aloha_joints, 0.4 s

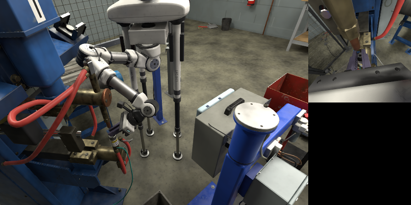R joints 48 115 -109 124 -106 112 150, 668 -120 949, 15 -82 -54, -98 -19 1, 13. Torso joints 615. Camera 1179 194 1542, -77 -15 -62, -14 99 -7
[0.832, 2.004, -1.897, 2.167, -1.849, 1.950, 2.610, 0.12, 0.615]

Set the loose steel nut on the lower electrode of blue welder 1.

[0.829, 1.995, -1.909, 2.168, -1.858, 1.948, 2.619, 0.00, 0.615]
